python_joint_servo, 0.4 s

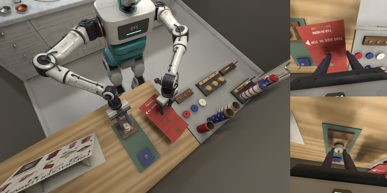R joints 103 56 -116 106 63 -49 55, 590 -275 940, 57 7 -82, -12 99 0, 35. L joints 102 -8 -108 44 99 -79 67, 622 -19 999, 25 7 -97, -27 96 0, 65. Torso joints 381. Base. Camera 750 -334 1762, -31 29 -91, 49 86 10
right.servo_j([1.794, 0.986, -2.030, 1.848, 1.102, -0.859, 0.965])
right.gripper.move(0.035)
left.servo_j([1.786, -0.137, -1.880, 0.774, 1.724, -1.386, 1.167])
left.gripper.move(0.065)
torso.move(0.381)
base.move(0.000, 0.000, 0.000)

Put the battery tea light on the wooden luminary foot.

right.servo_j([1.787, 0.984, -2.030, 1.844, 1.097, -0.854, 0.967])
right.gripper.move(0.026)
left.servo_j([1.787, -0.137, -1.880, 0.775, 1.724, -1.386, 1.168])
left.gripper.move(0.061)
